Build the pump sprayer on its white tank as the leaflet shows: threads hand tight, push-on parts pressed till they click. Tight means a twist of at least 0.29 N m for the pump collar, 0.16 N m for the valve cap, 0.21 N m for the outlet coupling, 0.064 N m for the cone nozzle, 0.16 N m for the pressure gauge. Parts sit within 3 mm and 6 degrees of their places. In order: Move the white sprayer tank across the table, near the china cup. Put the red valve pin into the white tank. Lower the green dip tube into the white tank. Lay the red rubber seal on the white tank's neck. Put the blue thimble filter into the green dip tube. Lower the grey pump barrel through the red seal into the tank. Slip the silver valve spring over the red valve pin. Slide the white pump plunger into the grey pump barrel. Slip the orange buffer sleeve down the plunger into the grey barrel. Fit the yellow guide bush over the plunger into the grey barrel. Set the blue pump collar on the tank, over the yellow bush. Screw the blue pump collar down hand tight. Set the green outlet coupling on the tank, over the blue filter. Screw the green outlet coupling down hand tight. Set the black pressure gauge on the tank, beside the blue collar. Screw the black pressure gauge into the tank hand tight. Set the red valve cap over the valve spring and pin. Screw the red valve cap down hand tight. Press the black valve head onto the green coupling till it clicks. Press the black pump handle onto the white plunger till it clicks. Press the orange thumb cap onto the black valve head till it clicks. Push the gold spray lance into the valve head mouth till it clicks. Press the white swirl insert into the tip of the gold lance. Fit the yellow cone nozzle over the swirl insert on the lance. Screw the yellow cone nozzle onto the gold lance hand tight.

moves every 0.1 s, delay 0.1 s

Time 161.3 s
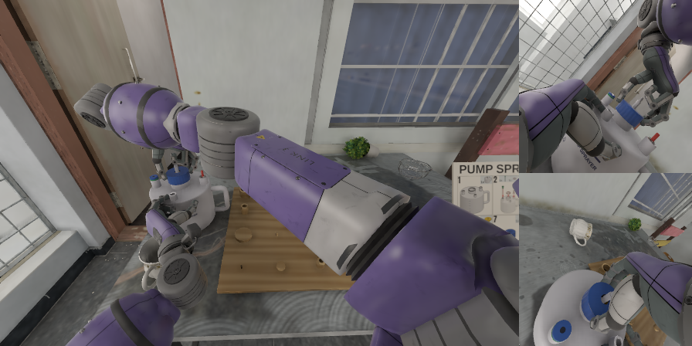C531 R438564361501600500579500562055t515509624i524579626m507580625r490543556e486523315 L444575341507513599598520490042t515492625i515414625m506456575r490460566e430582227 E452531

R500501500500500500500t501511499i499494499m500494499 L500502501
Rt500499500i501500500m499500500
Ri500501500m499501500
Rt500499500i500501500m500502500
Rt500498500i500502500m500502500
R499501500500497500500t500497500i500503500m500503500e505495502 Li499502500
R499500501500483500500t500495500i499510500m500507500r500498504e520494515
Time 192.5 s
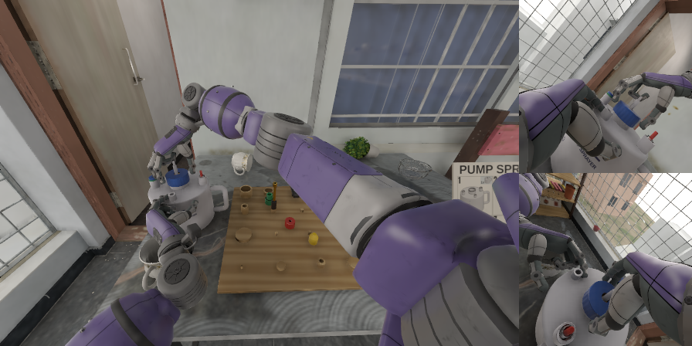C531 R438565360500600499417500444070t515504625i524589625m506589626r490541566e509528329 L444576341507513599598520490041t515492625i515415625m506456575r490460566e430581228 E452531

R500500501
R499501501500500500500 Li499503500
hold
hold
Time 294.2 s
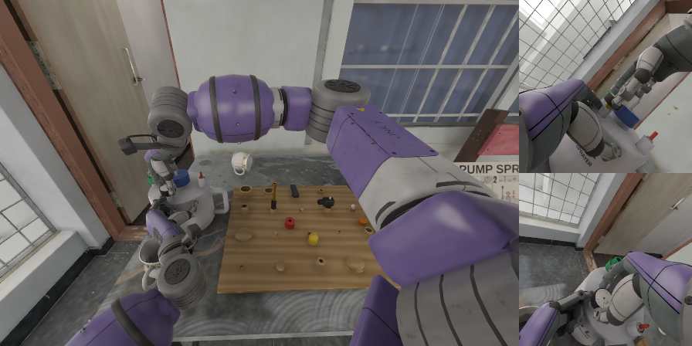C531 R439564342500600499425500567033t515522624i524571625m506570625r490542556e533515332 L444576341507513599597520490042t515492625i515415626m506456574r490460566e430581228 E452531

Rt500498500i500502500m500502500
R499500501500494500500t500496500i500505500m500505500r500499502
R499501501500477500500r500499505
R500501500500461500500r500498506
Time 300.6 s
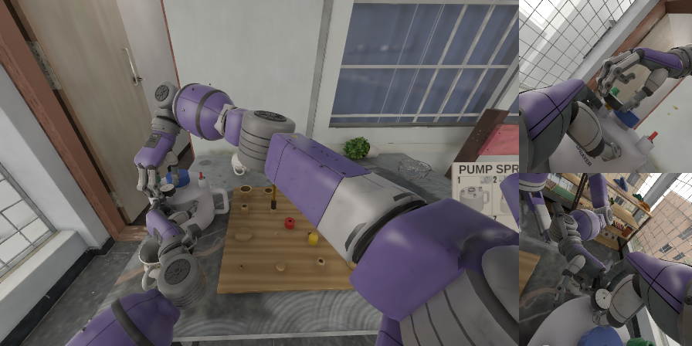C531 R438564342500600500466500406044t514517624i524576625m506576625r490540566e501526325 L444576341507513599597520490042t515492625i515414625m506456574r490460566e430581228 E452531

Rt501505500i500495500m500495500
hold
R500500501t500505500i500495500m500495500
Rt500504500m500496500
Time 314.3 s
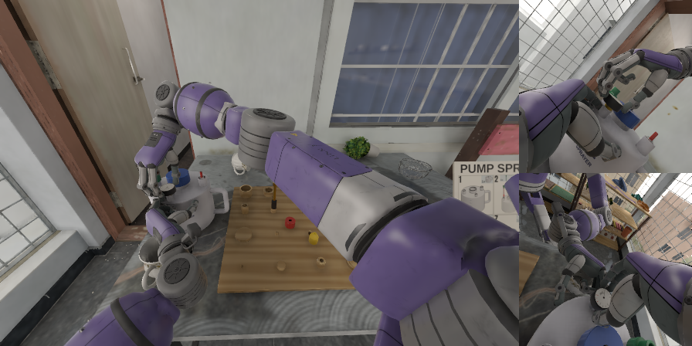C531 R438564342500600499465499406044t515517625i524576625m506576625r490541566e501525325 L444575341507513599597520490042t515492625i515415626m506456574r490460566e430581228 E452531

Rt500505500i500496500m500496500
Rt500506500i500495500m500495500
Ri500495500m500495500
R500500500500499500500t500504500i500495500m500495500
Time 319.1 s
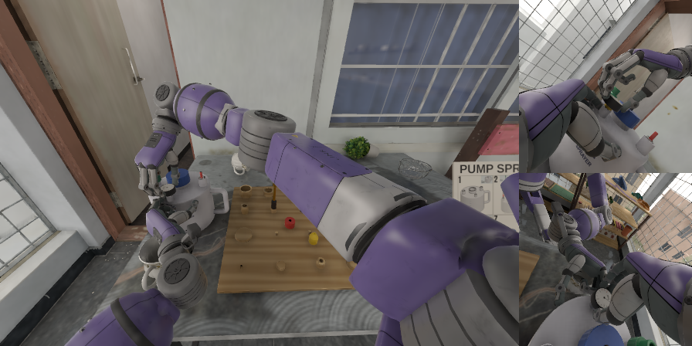C531 R438564342500600500465500406035t515522625i523572625m506572625r490540566e501526325 L444575341507513599597520490042t515492625i515415625m506456574r490460566e430581228 E452531

R500501501500503500500t501511497i500495499m500495498r500501498
R500501501500519500500t501518495i499492498m500492497r500500497e527499514
R500500501500536500500t501518495i499491498m500491497r500500497
R501500500500546500500t501519495i499490498m499490497r500500497
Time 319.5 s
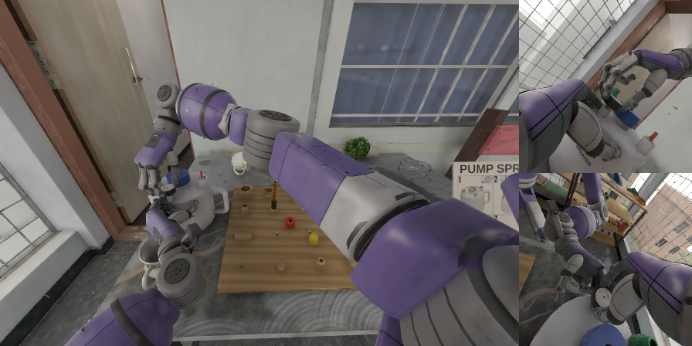C531 R438564342501600500454500411031t515525624i524571625m506570625r490541564e506526327 L445575341507513599597520490042t515492625i515415625m506456574r490460566e430581228 E452531

R500500500500552501500t502518495r500500497e556497514
R500500501500551501500r500500497
R500500501500548501500r500501497
R499500501500546501500
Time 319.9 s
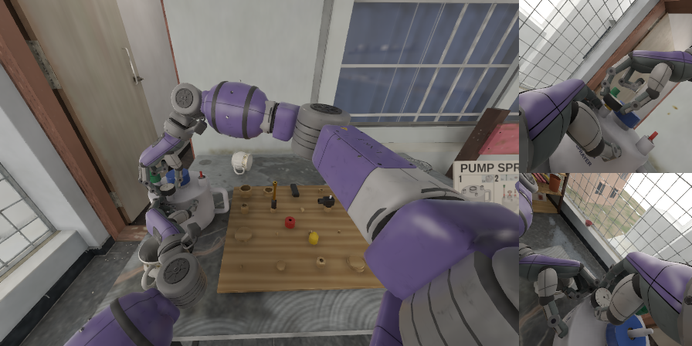C531 R439564342501600500406501465030t515525624i524570625m506570625r490540560e530524333 L445575341507513599597520490042t515492625i515414625m506456574r490460566e430581228 E452531

R500499500500545501500i498491498m500492497r500501497e515483498
R500500500500545501500
R499500500500545501500
R499499501500540501500m500492498r500501499
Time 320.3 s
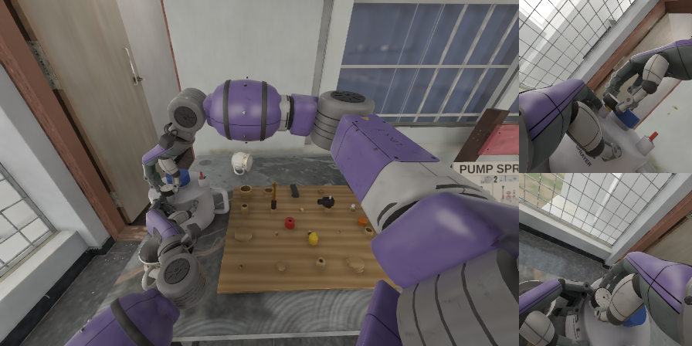C531 R439565342501600500409501541030t515525624i524570625m506569625r490542557e535518333 L444576342507513599597520490042t515492625i515415625m506456574r490460566e430581228 E452531

R499499501500523501500
R499499501500508500500
Rt502518495i499492498
Rt502517496m500493497r500501500
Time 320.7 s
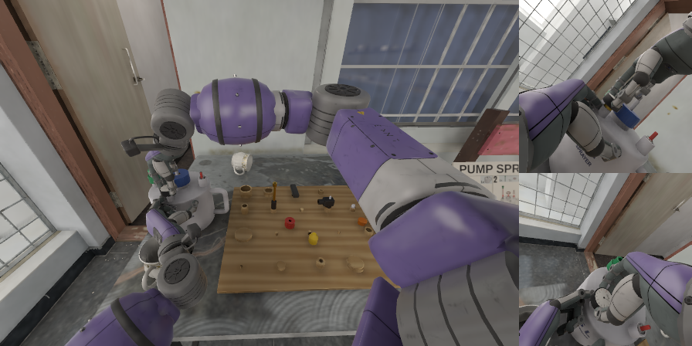C531 R439565342500600500425500566030t515524624i524570625m506569625r490543556e533516332 L444575341507513599597520490042t515492625i515415625m506456574r490460566e430581228 E452531

Rt502511498i499495499m500495499
Rt500503500i500499500m500499500r500499500
Rt500499500i500501500m500501500r500499500
Ri500502500m500502500
R499500501500499500500t500499500i500502500m500502500
Rt500499500i500503500m500503500
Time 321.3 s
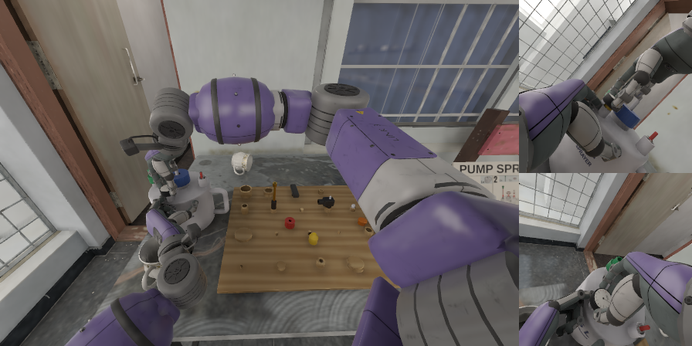C531 R439564342500600500425500566035t515521624i524571625m506570625r490542556e533516332 L444575341507513599597520490042t515492625i515415625m506456574r490460566e430581228 E452531

R500501500500494500500t500496500i500504500m500505500r500499502
R500501500500477499500m500505500r500499505e509504501
R501501500500461499500i500503500r500498506
R500500501499456500500r500499506
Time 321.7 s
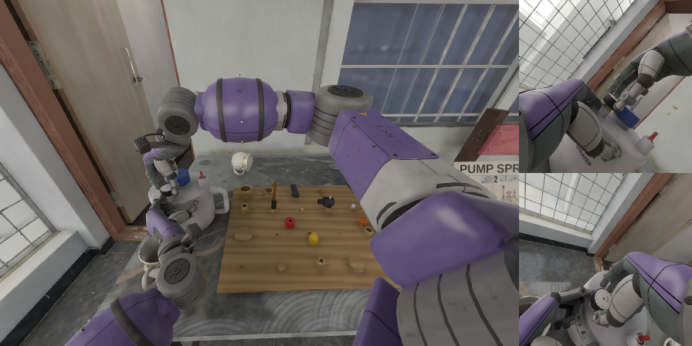C531 R439564342501600500411501546043t515517625i524575625m506576625r490541559e535517332 L445575341507513599597520490042t515492625i515415625m506456574r490460566e430581228 E452531

R500500501499455500500r500499505
R499501501500454501500
R499501501500452501500r500500502
R500501501499449500500
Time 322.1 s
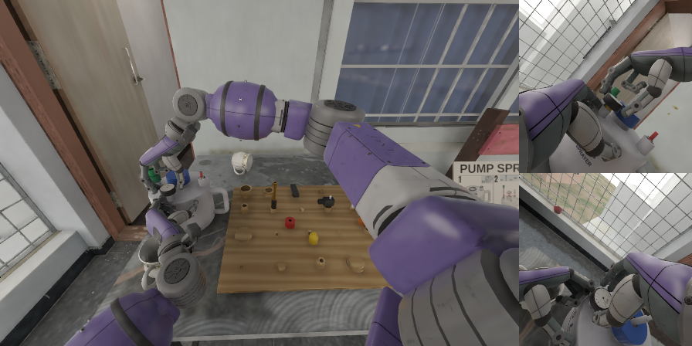C531 R438564342500600500402500478045t515517625i524577625m506576625r490540565e534523333 L444575341507513599597520490042t515492625i515415625m506456574r490460566e430581228 E452531

R500501500500447500500
R499501499500450500500
R499501499500454499500e440494480 Li498503500
R500500500500465499500
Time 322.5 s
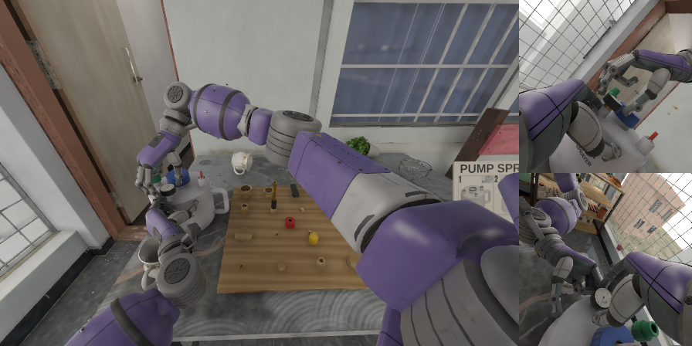C531 R438564342499600499445499417045t515517625i524577625m506577625r490540566e514527330 L444575341507513599597520490042t515492625i515415625m506456574r490460566e430581228 E452531

R500499500501482499500 Li499503499
hold
hold
Li498503500
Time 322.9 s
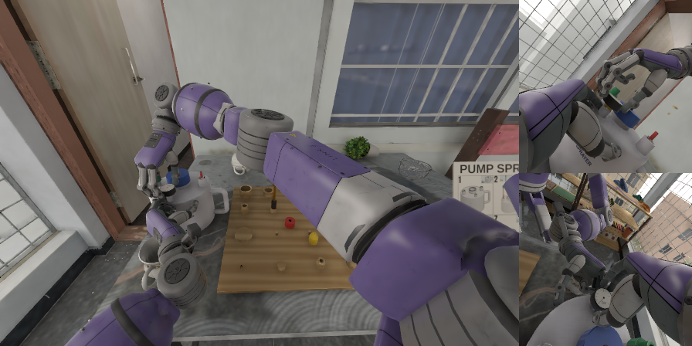C531 R438564342500600499466499406045t515517625i524577625m506577625r490540566e500525324 L444575341507513599597520490042t515492625i515414625m506456574r490460566e430581228 E452531

Rt500505500i500496500m500495500
Rt500511500i500490500m500490500
Rt501507499i499497500m500497499
Rt501500500i499500500m500499500
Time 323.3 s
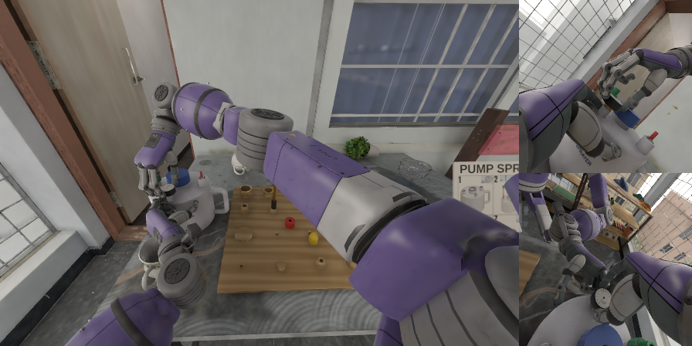C531 R438564342500600500466500406034t515523624i524572625m506571625r490540566e500525324 L445575341507513599597520490042t515492625i515414625m506456574r490460566e430581228 E452531

Rt501512497i499494499m500494498r500500499
Rt502527492i499486497m500486496r500500497
Rt504539484i498480494m499481492
Rt504537485r500500497
R500500500500506500500t504537485i498480494m500481493r500500497
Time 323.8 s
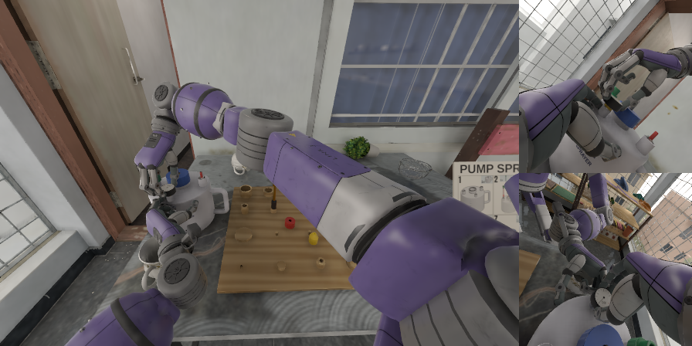C531 R438564342500600500466500406029t515525624i524570625m505569625r490540563e500525324 L445575341507513599597520490042t515492625i515414625m506456574r490460566e430581228 E452531

R500500500500521500500
R500500501500533500500t504536485i498481494m500482493r500500497 Li497504501
R500500501500538501500t504533487i497484495m499484493r500501497e551500516
R500500500500532501500t504529490i497486496m499486495
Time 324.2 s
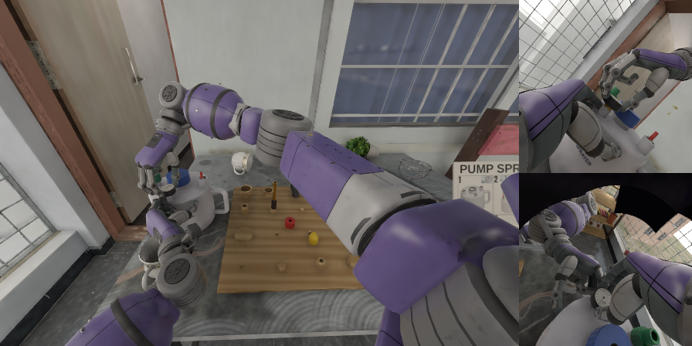C531 R438564342501600500436501423029t514525624i525569625m507569625r490540560e517526331 L444575341507513599597520490042t515492625i515414626m506456574r490460566e430581228 E452531

R500500500499518501500t504526492i497488497m499487496r500501498
Rt504524492m499488496r500501498 Li498503499
Rt504523493i498489497m500489496
R499500500500500500500t503522493r500501499
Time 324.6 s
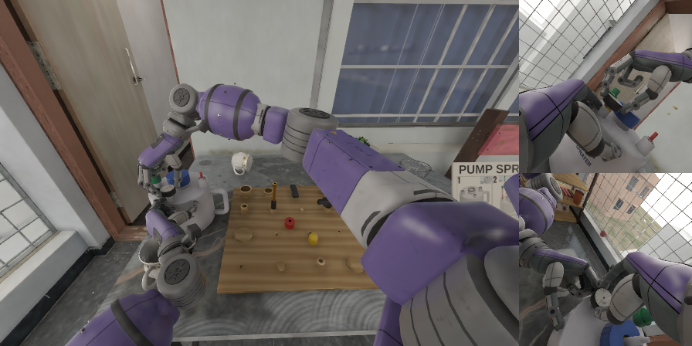C531 R438565342500600500420500440030t515525624i524570625m506569625r490542557e522527332 L444576341507513599597520490042t515492625i515415626m506456574r490460566e430581228 E452531

Rt503525492i499488497m500488496r500501499
Rt503527491i498487496m499487495
R500500501500503500500t503530490i498486496m499486495
R500500501500512500500
R500500501500515500500i498485496
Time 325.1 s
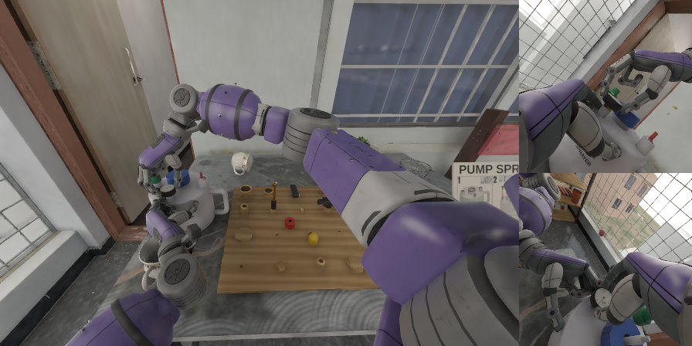C531 R438565342500600500418500443029t515525624i524569625m506568625r490543556e523527332 L444576341507513599597520490042t515492625i515414625m506456574r490460566e430581228 E452531

R500500500500509500500
Li499504500
hold
hold
R499500501500509500500
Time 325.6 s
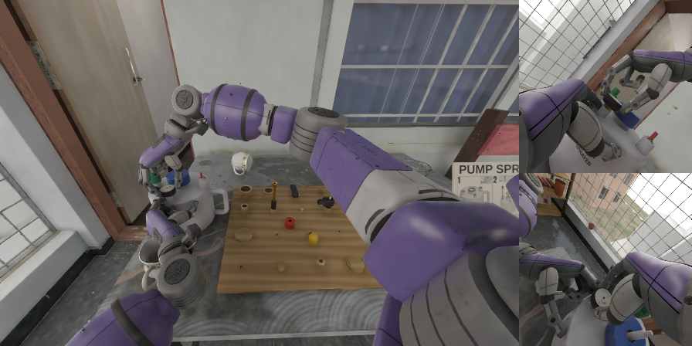C531 R438565342500600500412500453029t515524624i523569625m506568625r490543555e527526333 L444576341507513599597520490042t515492625i515414625m506456574r490460566e430581228 E452531

R499500501500516500500
R500500501500512501500
hold
hold
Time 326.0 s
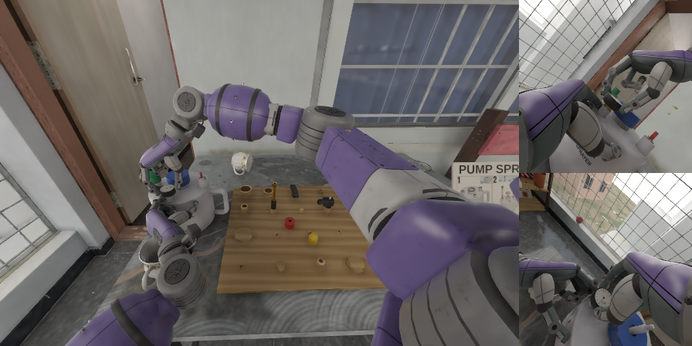C531 R438565342500600499406500467029t515524624i524569625m506568625r490543555e530526333 L444576341507513599597520490042t515492625i515414625m506456574r490460566e430581228 E452531

R499500501500509499500t504528491i498486497m500487495e504494500
R499500501500516499500
R500500500500512500500
hold
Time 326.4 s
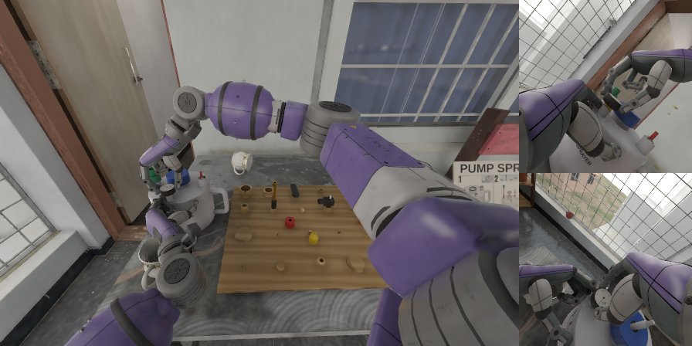C531 R438564342500600499402500481029t514524624i524569626m506569625r490543555e533523333 L444575341507513599597520490042t515492625i515414626m506456574r490460566e430581228 E452531

Rt505526492i498488496m499488495
Li497504499
R500500501500502500500t505525493i499489497m500489496
R499500501501509500500t506526492m500488496
R499500501501515500500t506528491i498487496m500487495 Li498505500
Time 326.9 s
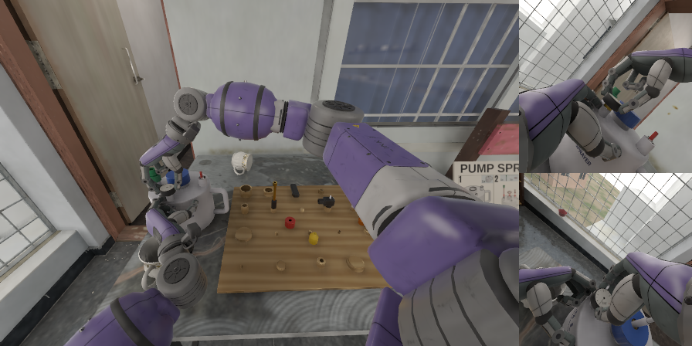C531 R438564342500600499401500485030t514524624i524569625m506569625r490543555e534523333 L445575341508513599597520490042t515492625i515414625m506456574r490460566e430581228 E452531

R500500501500511500500
hold
hold
R500500501500506500500
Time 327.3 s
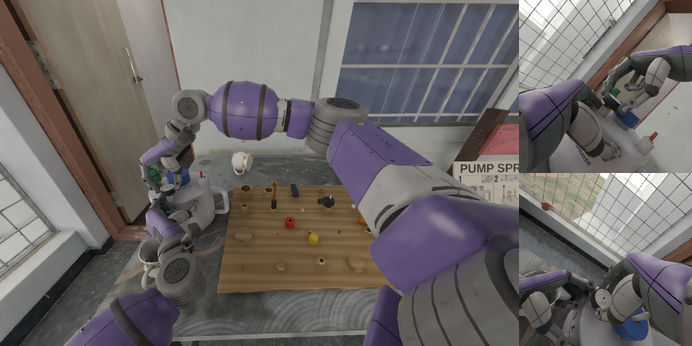C531 R438564342500600500400500497029t513524624i524569625m507569625r490543555e535522333 L445575341508513599597520490042t515492625i515414625m506456574r490460566e430581228 E452531

R500500501500511500500 Lt501499500
R500500501500509500500t508528491i498488497e503494499
hold
Li498505500
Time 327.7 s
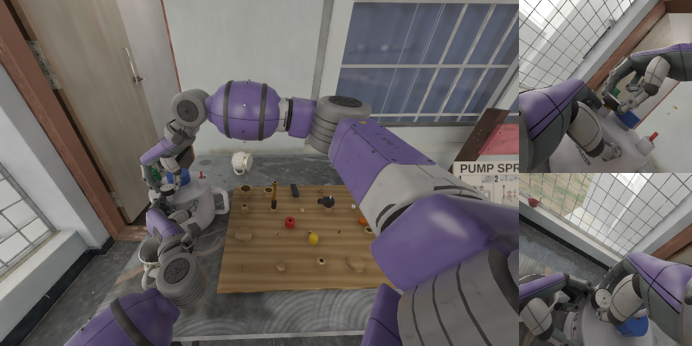C531 R438564342500600500400500508029t512524624i524568625m507569625r490543555e536521333 L444575342508513599597520490042t515492625i515414625m506456574r490460566e430581228 E452531

Rt510528491
R499500501500501500500
R499500501500506500500
R500500501500511500500
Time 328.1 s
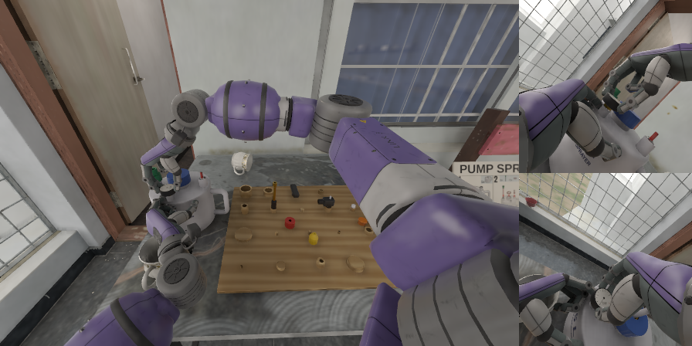C531 R438564342500600500400500508029t513524624i524569625m507569625r490543555e536521333 L444575341508513599597520490042t515492625i515414625m506456574r490460566e430581228 E452531

R500500500500509500500
hold
Rt511527492m499488496 Lt501498500
Lt501498499
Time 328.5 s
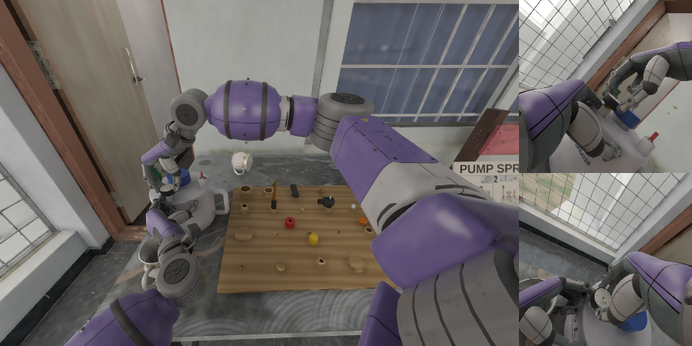C531 R438564342500600500402500518029t513524624i525569625m507568625r490543555e537520333 L444575341508513599597520490042t515492624i515414625m506456574r490460566e430581228 E452531

R499500500
Li498506500
Rt511525492m500489496
R499501500
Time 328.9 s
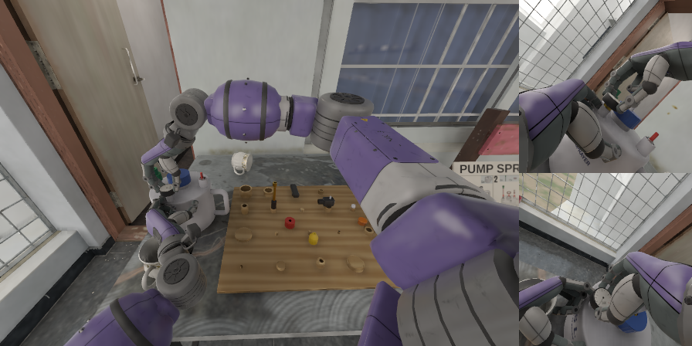C531 R438564342500600500402500518029t514524624i525569625m506568625r490543555e536520333 L444575341508513599597520490042t515492624i515414625m506456574r490460566e430581227 E452531

Rt511524493i497489497m500490497
Lt500498501
hold
hold
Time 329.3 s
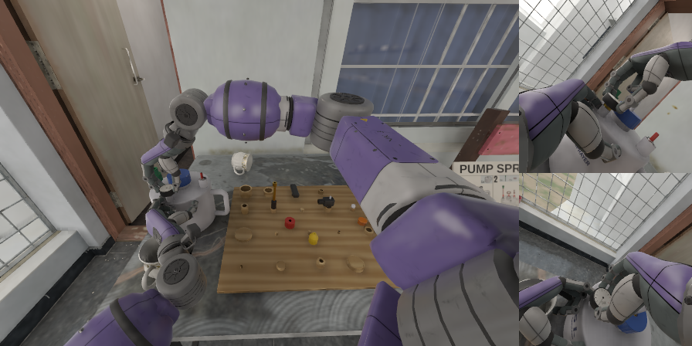C531 R438564342500600500402500518029t514524624i524569625m506568625r490543555e536520333 L444575341508513599597520490042t515492624i515414626m506456574r490460566e429581227 E452531

Rt511524493
Li498506499
Lt501497500
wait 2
Lt502498501
hold
Li498507500
Lt503497500
hold
R499501499500502500500
R499500500500507500500
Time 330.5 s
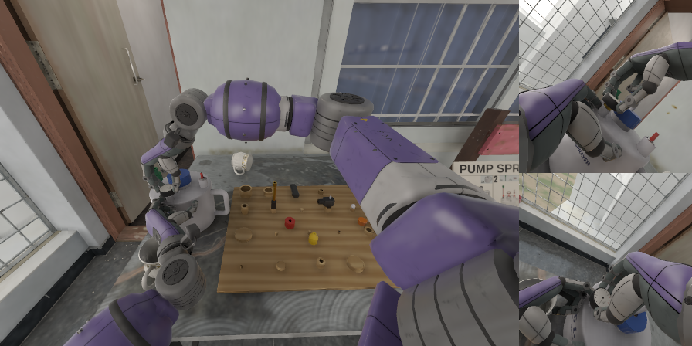C531 R438564342500600500402500518029t515524625i524569625m506567625r490543555e536520333 L444575341508513599597520489043t516493624i515414625m506456574r490460566e429581227 E452531

R499500500500511500500
R499500500500508500500
hold
Lt503496500
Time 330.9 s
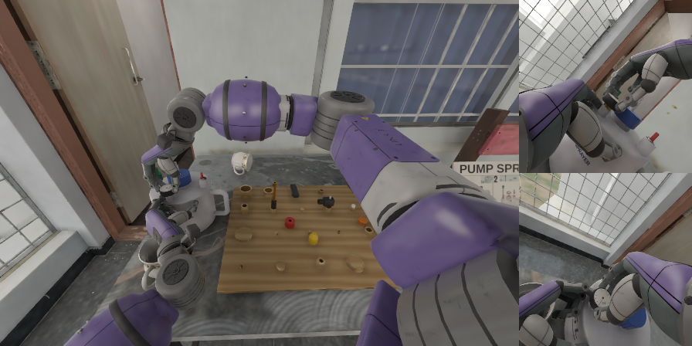C531 R438564342500600500404500528029t515524625i524569625m506567625r490543555e536519333 L445575341508513599597520489042t516493624i515414625m506456574r490460566e429581227 E452531

Li499507500
R499501500500502500500
R499501500500507500500 Lt503496500
R499500499500511500500 Li498508500
R499500499500508500500 Lt502495500
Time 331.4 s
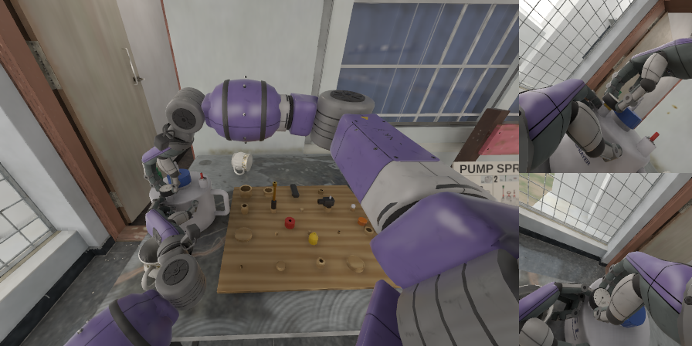C531 R438564342500600500406500534029t515524625i524569625m506567625r490543555e536519333 L444575341508513599597520489042t516492624i515414625m506456574r490460566e429581227 E452531

Rt511524493m499492497
hold
Lt503495500
Rt509518495i498491498m500494498
Rt503506499i499497499m500498499
R499501499500502500500t500499500i500501500m500501500 Lt503494501i498509500
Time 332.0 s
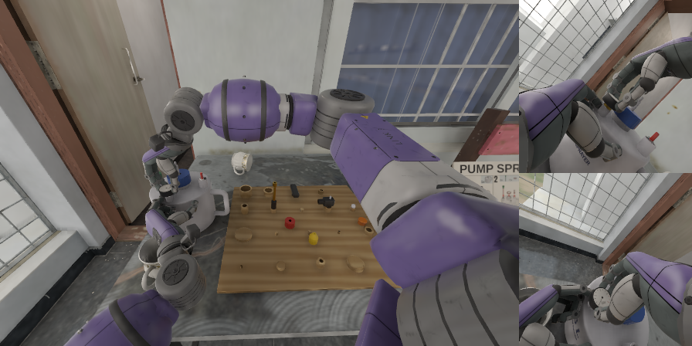C531 R438564342500600500407500538029t515524624i524569625m505566625r490543555e536519333 L444575341508513599597520489042t516492624i515414625m506456574r490460566e429581227 E452531

Rt500499500i500501500m500502500
R499501499500500500500t501499500i500502500m500502500
Rt501499500i500503500m500503500
Rt501495500i500506500m501506500r500499502 Lt502494500
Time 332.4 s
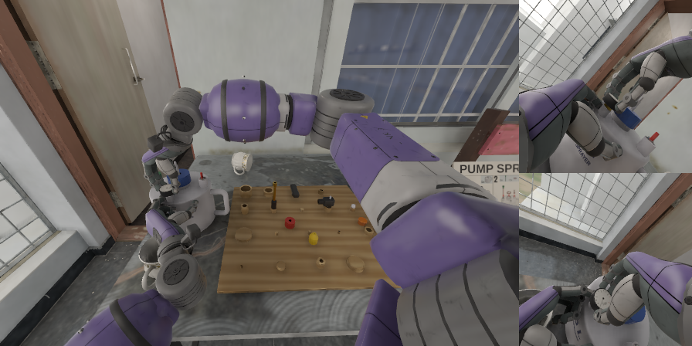C531 R438564342500600500408500539034t514521625i524571625m505569625r490543555e536519333 L444575341508513599597520490042t517492625i515414626m506456574r490460566e429581227 E452531

Rt501493499i500506500m501508500r500499505
R500500501t501495499i500504500r500497506
Rt501499500r500498506 Lt502494499
Rr500499505
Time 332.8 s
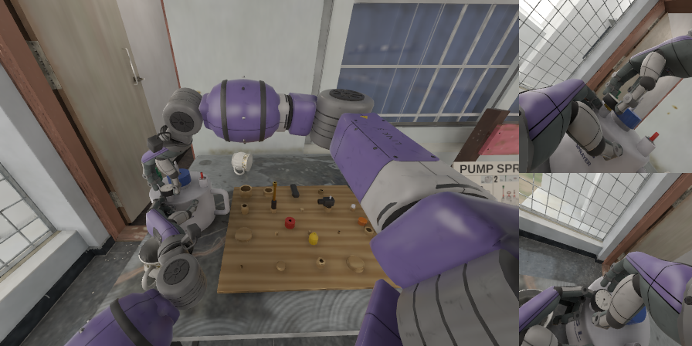C531 R438564342500600500408500539047t515515624i524577625m506576625r490541560e536519333 L445575341508513599597520490041t517492625i515415626m506456574r490460566e430581227 E452531

Rr500500504 Li498508499
R501500501t500501500 Lt501495500
hold
hold
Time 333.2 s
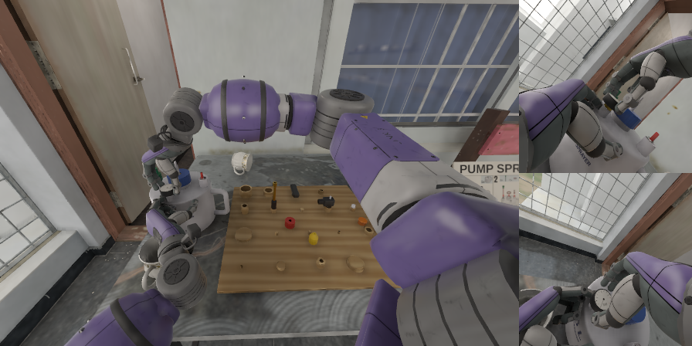C531 R438564342500600500408500539047t515516624i524578625m506577625r490540565e536519333 L445575341508513599597520490041t518491624i515415625m506456574r490460566e430581227 E452531

Li497508499
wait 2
L500500500500500500500
hold
Li499507500
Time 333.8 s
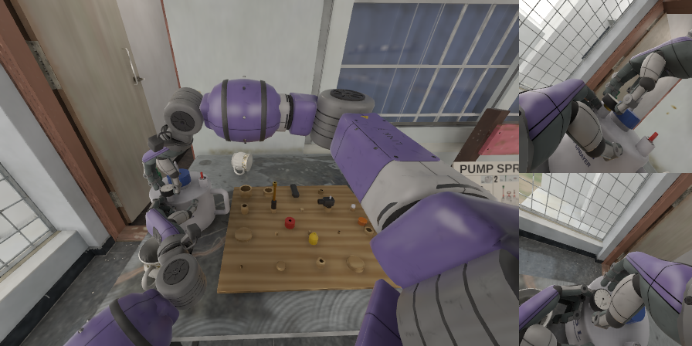C531 R438564342500600500408500539046t515516624i524578625m506577625r490540566e536519333 L445575341508513599597521489041t517491624i514415625m506456574r490460566e429581227 E452531

hold
hold
Lt501496500i500506500
R500499500
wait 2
Li500505500
hold
R500499501t500497500i500503500m500503500
R501494501t500494500i500506500m500506500
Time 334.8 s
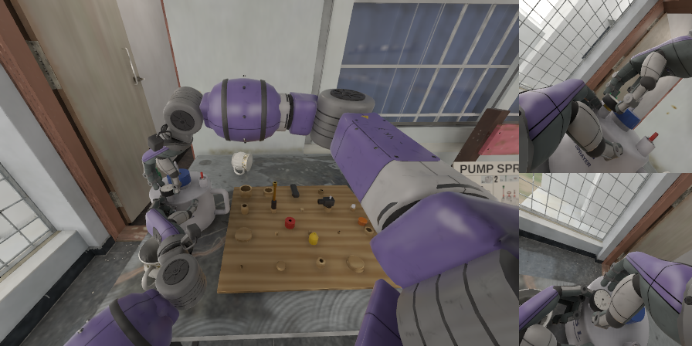C531 R438564342500600500408500539047t515516624i524578625m506578625r490540566e536519333 L445575341508513599597521489041t518491624i514416625m506456574r490460566e429581227 E452531

R503488500 Li500504501
R508484500
R514484501
R527489503500501500500 Li500504500
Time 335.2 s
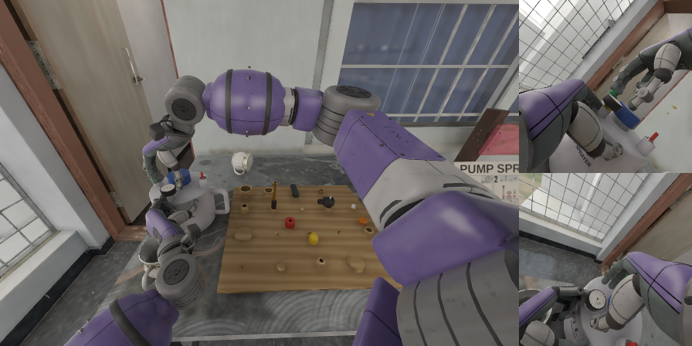C531 R441558342500600500408500539058t515510624i524583625m506583625r490540566e538517332 L445575341508513599597520489041t518491624i515415626m506456574r490460566e429581227 E452531

R540496503 Lt500496501
R548505504500502500500
R549512504 Li500503499
R550516504499501499500
